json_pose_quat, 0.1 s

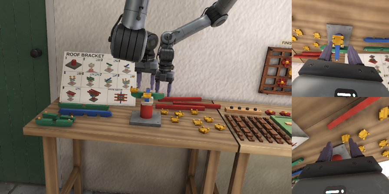R 342 -83 106, 0 0 -100, -76 -65 0, 53. L 238 99 197, 14 -12 -98, 66 75 0, 48. Base. Camera -670 707 508, 79 -53 -32, -54 -84 7
{"right": {"position": [0.342, -0.083, 0.106], "rotation": [0.000, 0.908, -0.420, -0.002], "gripper": 0.053}, "left": {"position": [0.238, 0.099, 0.197], "rotation": [0.088, 0.352, 0.931, -0.033], "gripper": 0.048}, "base": [0.000, 0.000, 0.000]}

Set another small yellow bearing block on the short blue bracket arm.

{"right": {"position": [0.325, -0.082, 0.083], "rotation": [-0.001, 0.908, -0.419, -0.001]}, "left": {"position": [0.260, 0.116, 0.202], "rotation": [0.066, 0.407, 0.911, -0.026], "gripper": 0.034}}
